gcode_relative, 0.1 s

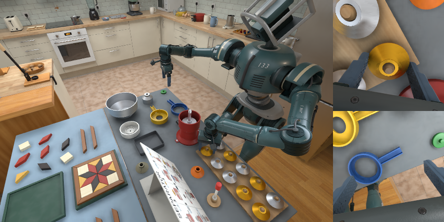R 400 -402 212, 1 0 -100, -20 -98 0, 110. L 430 100 39, 1 -1 -100, 71 -70 1, 63. Base. Camera 863 500 779, -35 -69 -64, -88 48 -4

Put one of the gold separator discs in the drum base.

T2 G91 G1 X0.1 Y0.1 Z5.5 A0.0 B0.0 C0.0 S53.2
